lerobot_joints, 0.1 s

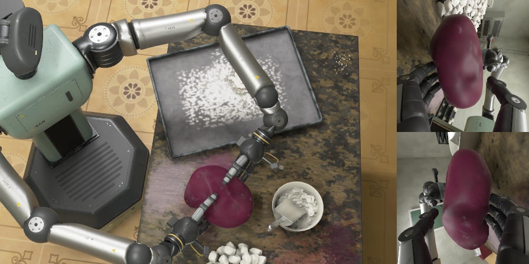R joints 82 1 -81 43 -50 47 -136, 633 209 135, -21 91 -36, 7 -35 -93, 95, tips 0 -58 145, 23 56 146, 0 54 147, -23 51 147. L joints 97 71 -112 82 -20 62 -119, 605 317 137, 22 -92 -34, 10 -32 94, 95, tips 0 58 145, 23 -58 146, 0 -55 147, -23 -50 147. Torso joints 571. Camera 996 -52 1848, -31 21 -93, 61 80 -2
{"right_j1.pos": 82.2, "right_j2.pos": 1.1, "right_j3.pos": -80.6, "right_j4.pos": 43.0, "right_j5.pos": -49.7, "right_j6.pos": 46.8, "right_j7.pos": -136.4, "right_grip.pos": 75, "right_thumb_x.pos": 0.0, "right_thumb_y.pos": -58.0, "right_thumb_z.pos": 144.8, "right_index_x.pos": 23.0, "right_index_y.pos": 56.5, "right_index_z.pos": 146.2, "right_middle_x.pos": 0.0, "right_middle_y.pos": 54.3, "right_middle_z.pos": 146.8, "right_ring_x.pos": -23.0, "right_ring_y.pos": 51.1, "right_ring_z.pos": 147.0, "left_j1.pos": 97.2, "left_j2.pos": 70.8, "left_j3.pos": -111.8, "left_j4.pos": 82.0, "left_j5.pos": -20.1, "left_j6.pos": 61.5, "left_j7.pos": -118.7, "left_grip.pos": 75, "left_thumb_x.pos": 0.0, "left_thumb_y.pos": 58.1, "left_thumb_z.pos": 145.3, "left_index_x.pos": 23.0, "left_index_y.pos": -58.0, "left_index_z.pos": 146.5, "left_middle_x.pos": 0.0, "left_middle_y.pos": -54.6, "left_middle_z.pos": 147.1, "left_ring_x.pos": -23.0, "left_ring_y.pos": -50.2, "left_ring_z.pos": 147.1, "t1.pos": 570.6}

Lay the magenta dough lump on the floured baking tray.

{"right_j1.pos": 81.8, "right_j2.pos": 0.9, "right_j3.pos": -78.8, "right_j4.pos": 44.0, "right_j5.pos": -49.0, "right_j6.pos": 46.9, "right_j7.pos": -135.9, "right_grip.pos": 62, "right_thumb_x.pos": 0.0, "right_thumb_y.pos": -57.7, "right_thumb_z.pos": 144.7, "right_index_x.pos": 23.0, "right_index_y.pos": 42.1, "right_index_z.pos": 148.0, "right_middle_x.pos": 0.0, "right_middle_y.pos": 41.8, "right_middle_z.pos": 147.7, "right_ring_x.pos": -23.0, "right_ring_y.pos": 40.1, "right_ring_z.pos": 148.0, "left_j1.pos": 96.3, "left_j2.pos": 71.0, "left_j3.pos": -109.8, "left_j4.pos": 83.1, "left_j5.pos": -18.2, "left_j6.pos": 61.9, "left_j7.pos": -117.1, "left_grip.pos": 61, "left_thumb_x.pos": 0.0, "left_thumb_y.pos": 58.5, "left_thumb_z.pos": 145.2, "left_index_x.pos": 23.0, "left_index_y.pos": -40.6, "left_index_z.pos": 148.2, "left_middle_x.pos": 0.0, "left_middle_y.pos": -40.6, "left_middle_z.pos": 147.8, "left_ring_x.pos": -23.0, "left_ring_y.pos": -44.1, "left_ring_z.pos": 148.2, "t1.pos": 571.1}
